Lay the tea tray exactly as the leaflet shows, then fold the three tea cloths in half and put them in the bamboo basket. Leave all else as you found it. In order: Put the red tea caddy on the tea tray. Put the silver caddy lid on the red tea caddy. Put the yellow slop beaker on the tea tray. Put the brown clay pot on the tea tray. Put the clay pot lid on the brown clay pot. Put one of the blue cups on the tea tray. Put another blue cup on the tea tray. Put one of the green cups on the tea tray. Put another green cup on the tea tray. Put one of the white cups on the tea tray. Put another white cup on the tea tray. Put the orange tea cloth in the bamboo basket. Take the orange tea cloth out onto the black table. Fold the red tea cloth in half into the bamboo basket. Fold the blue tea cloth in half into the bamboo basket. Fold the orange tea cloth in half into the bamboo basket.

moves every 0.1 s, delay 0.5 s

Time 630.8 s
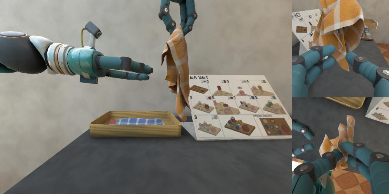C506 R523464316500600500593500536000t500496645i512510648m488513646e586421279 L505491305598511515515500401016t500517645i512484647m488484646e380487265 E500506

L510501501
L509500501
L507500501
L505501501
L504501501
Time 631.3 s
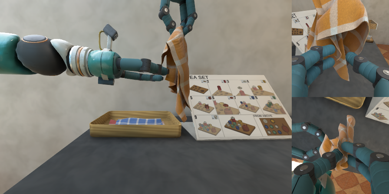C506 R524464316500600500593500536000t500496645i512510648m488513646e586421279 L513492306598510515515500401016t500517645i512484647m488484646e385484272 E500506

hold
hold
hold
L501500500
L503501500
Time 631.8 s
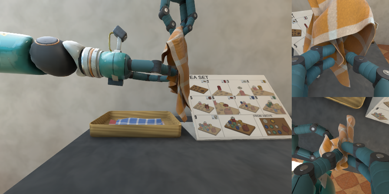C506 R523464316500600500593500536000t500496645i512510648m488513646e586421279 L517492306598510515515500401016t500517645i512484647m488484646e388481275 E500506

L503501500
L503500501
hold
hold
hold
Lt500496500i500504500m500503500
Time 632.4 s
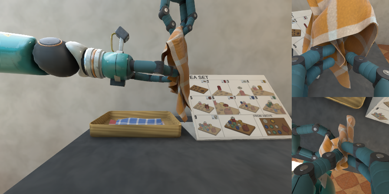C506 R524464316500600500593500536000t500496645i512510648m488513646e586421279 L518493306598510515515500401016t500517645i512484647m488484646e389481276 E500506

Lt500495500i500505500m500504500
Li500505500m500504500
Lt500495500i500505500m500504500
Lt500495500i500505500m500504500
Lt500495500i500505500m500504500
